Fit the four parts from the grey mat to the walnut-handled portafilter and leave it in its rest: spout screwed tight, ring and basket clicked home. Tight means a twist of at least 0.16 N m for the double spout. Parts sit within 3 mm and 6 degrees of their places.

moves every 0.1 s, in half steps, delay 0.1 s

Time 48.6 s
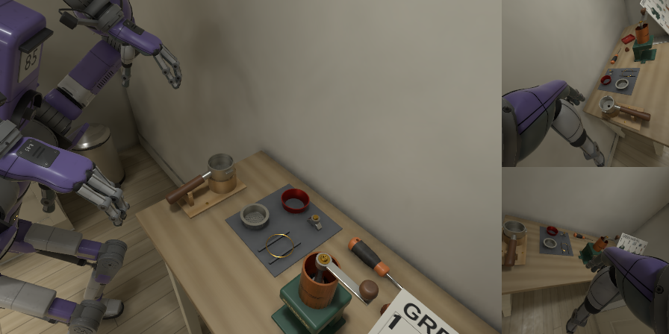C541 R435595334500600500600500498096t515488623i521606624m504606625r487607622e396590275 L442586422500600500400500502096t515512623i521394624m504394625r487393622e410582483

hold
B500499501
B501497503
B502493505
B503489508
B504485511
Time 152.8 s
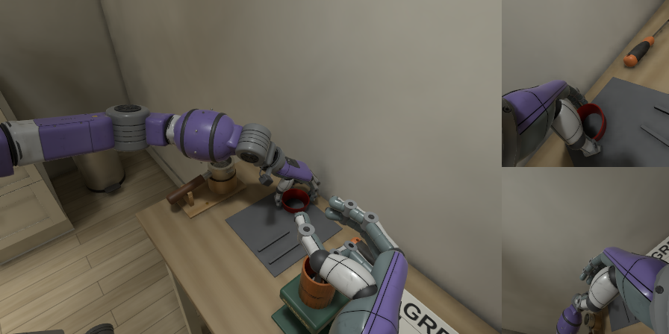C541 R520569307454500589587517546030t515524624i524569625m506570625r490540566e467591208 L529653392502600501404502473072t515497625i524409626m506410625r490460566e431604402

Lt500496500i500504500m500505500
Lt500501500i500504500m501500500
Li500504500m500499500
Lt500496500i500501500m500501500r500500499
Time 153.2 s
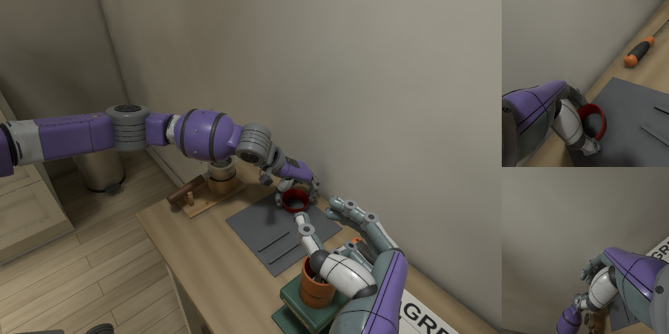C541 R520569307454500589587517546030t515524624i524569625m506570625r490540566e467591208 L529653392502600501404502473069t515497624i524414625m507412625r490460566e431604402

Lt500490500i500501500m500504499r500500497
hold
Li500503500m500505499r500500497
Li499504500r500500497
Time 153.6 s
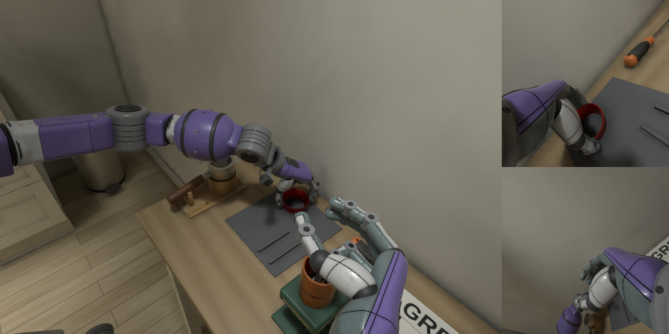C541 R520569307454500589587517546030t515524624i524569625m506570625r490540566e467591208 L529653392502600501404502473067t515494624i524413625m507413625r490460563e431604402

hold
Lt501493500r500500497
hold
L500496500m500505500r500499497
L500476500e500482506
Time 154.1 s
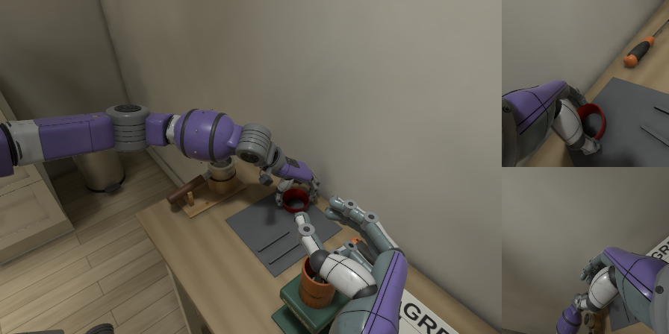C541 R520569307454500589587517546030t515524624i524569625m506570625r490540566e467591208 L529653392502600501404502473066t516494624i523413625m506413625r490459560e431604402

L496454502e499470512
L475438511
L451432520
L431438529
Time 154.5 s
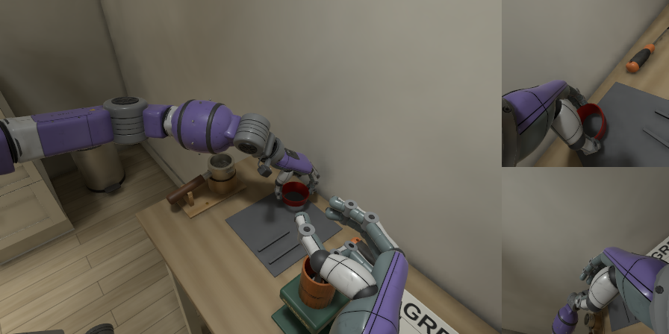C541 R520569307454500589587517546030t515524624i524569625m506570625r490540566e467591208 L526644393502600501404503473066t516494624i523413625m506413625r490459558e427598408

L420444534498498502500
L414452536
L412450538t499492500i500503500r500499499
L410454536e420476550
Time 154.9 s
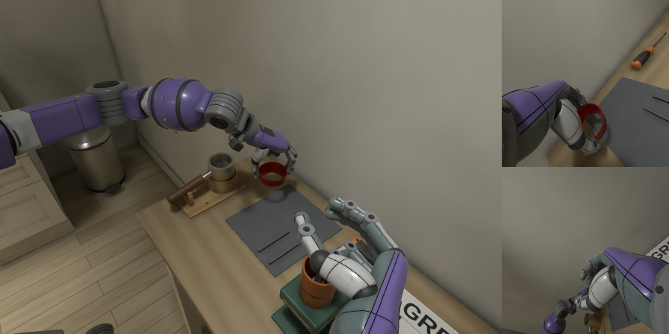C541 R520569307454500589587517546030t515524624i524569625m506570625r490540566e467591208 L510632400502600501404502472066t516494624i523413625m506413625r490459558e413595420

L408460538500498502500
L406478539
L408494538
L420506534498498502500
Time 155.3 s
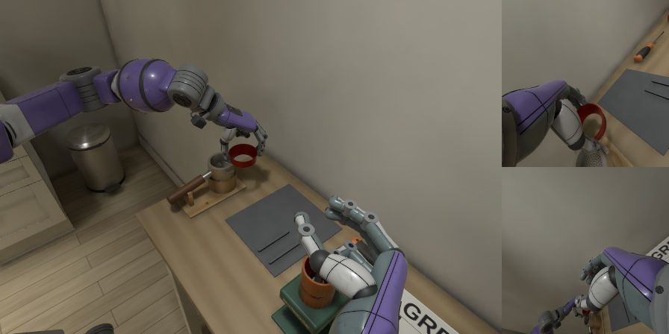C541 R520569307454500589587517546030t515524624i524569625m506570625r490540566e467591208 L491626408502600501404502471066t515494624i524413625m506413625r490458557e395592428

L439508525
L467508514
hold
hold
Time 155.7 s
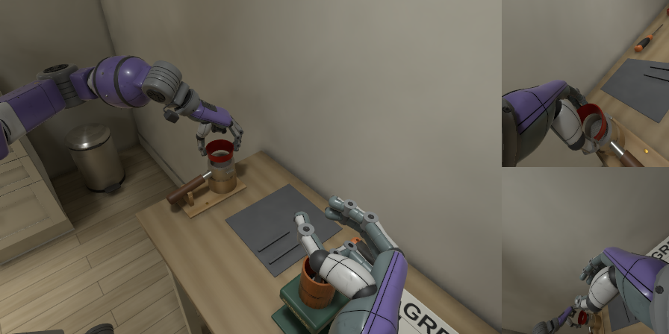C541 R520569307454500589587517546030t515524624i524569625m506570625r490540566e467591208 L480627412502600500405502470066t515494624i524413625m506413625r490458557e386592430

hold
L500506500
L500512500
L500518500
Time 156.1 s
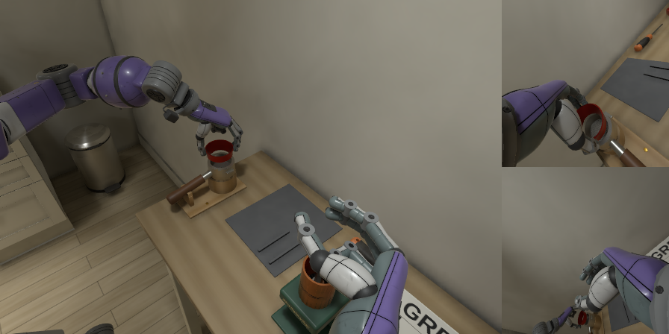C541 R520569307454500589587517546030t515524624i524569625m506570625r490540566e467591208 L480627412501600500405501470066t515494624i524413625m506413625r490458557e386592430

L500518498
L500516498
L500514500
L500512500
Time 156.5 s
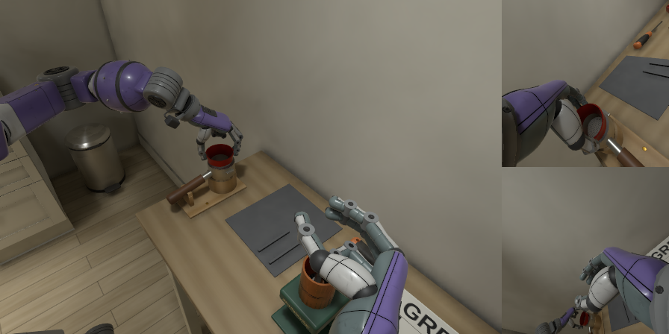C541 R520569307454500589587517546030t515524624i524569625m506570625r490540566e467591208 L480631412501600500405501470066t515494624i524413625m506413625r490458557e386594430

L500510500
Lt501493500
hold
hold
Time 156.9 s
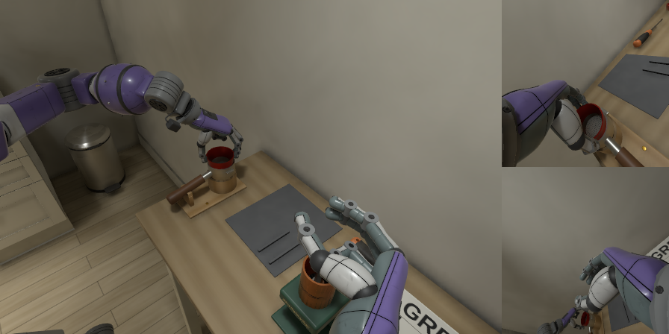C541 R520569307454500589587517546030t515524624i524569625m506570625r490540566e467591208 L480633412501600500405501470066t515494624i524413625m506413625r490458557e386595430

Lt500496500i500502500m500502500
Lt499500500i500501500m500501500
Lt500501500i500499500m500499500
Lt500502500i500498500m500498500
Lt500502500i500497500m500498500
Lt500503500i500497500m500497500
Lt500507500i500493500m500493500r500501503
Lr500501505
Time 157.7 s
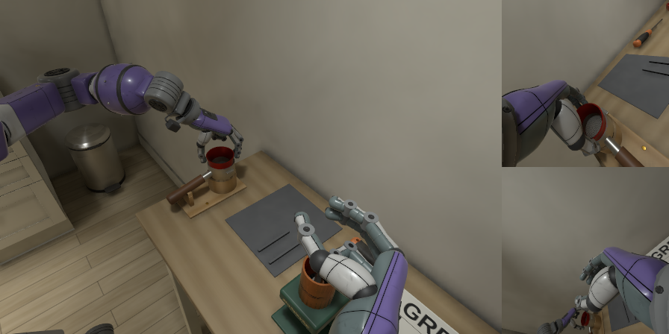C541 R520569307454500589587517546030t515524624i524569625m506570625r490540566e467591208 L480633412501600500405501470073t515498624i524409625m507409625r490458557e385595430

Lr500502506
Lr500501505
Lr500501504
hold
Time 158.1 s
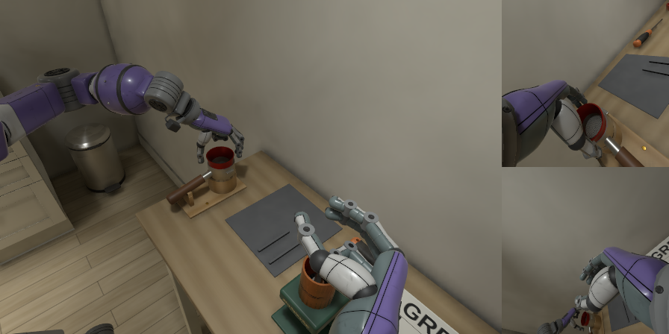C541 R520569307454500589587517546030t515524624i524569625m506570625r490540566e467591208 L480633412501600500405501470084t515503624i524404625m507404625r490460564e385595430

L500490500
L500474500r500500501
L496454498e504476502
L490436494e498470504
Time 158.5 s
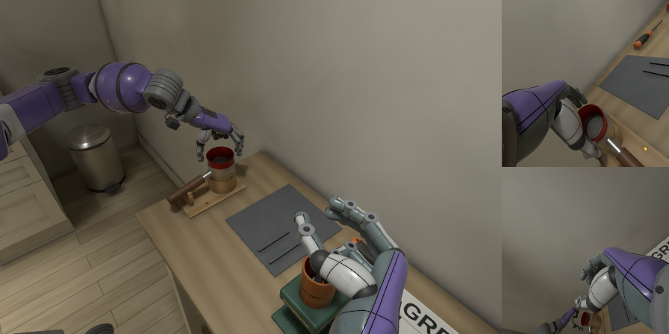C541 R520569307454500589587517546030t515524624i524569625m506570625r490540566e467591208 L480629412501600500405501470084t515503624i524404625m507404625r490460566e386592430

L477428489e492468504
L465434484
L463440482
L469454483
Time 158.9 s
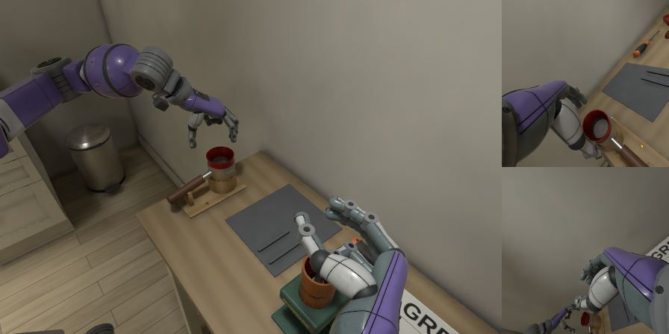C541 R520569307454500589587517546030t515524624i524569625m506570625r490540566e467591208 L475615409502600500405502470084t515503624i524404625m507404625r490460566e383587431

L479472489
L490488496
hold
hold
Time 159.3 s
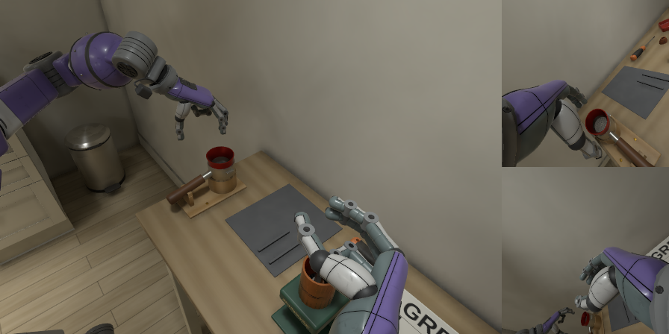C541 R520569307454500589587517546030t515524624i524569625m506570625r490540566e467591208 L471610407502600500405502470084t515503624i524404625m507404625r490460566e382585431

hold
hold
hold
hold
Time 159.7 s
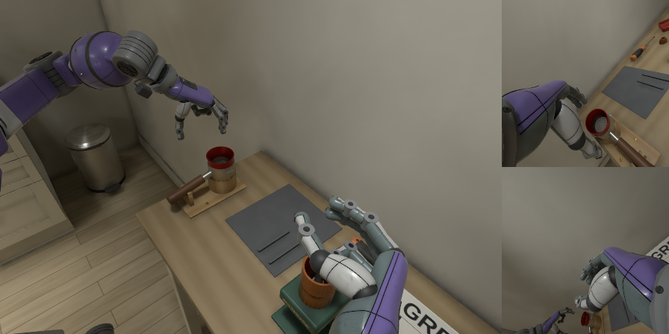C541 R520569307454500589587517546030t515524624i524569625m506570625r490540566e467591208 L471610407501600500405501470084t515503624i524404625m507404625r490460566e382585431

hold
hold
hold
hold
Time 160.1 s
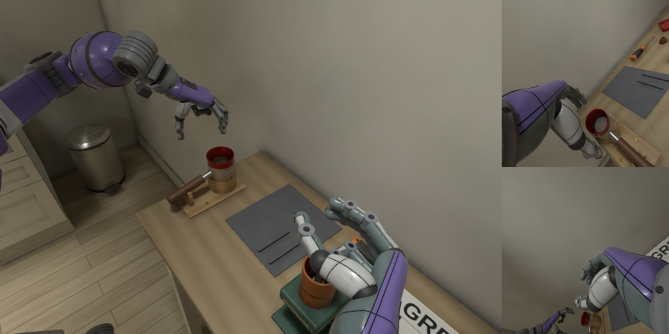C541 R520569307454500589587517546030t515524624i524569625m506570625r490540566e467591208 L471610407501600500405501470084t515503624i524404625m507404625r490460566e382585431

done
